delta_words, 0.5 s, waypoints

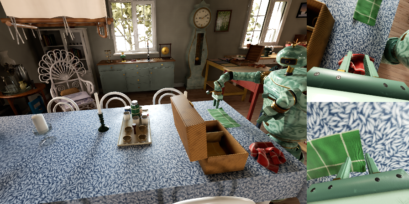R 555 642 1181, 0 100 -4, -7 4 100, 40. L 616 487 703, -9 91 41, 98 0 22, 34. Base. Camera 683, -1 44 90, 100 3 0

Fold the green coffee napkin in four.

R down 31 cw 1 L right 0 B500500500
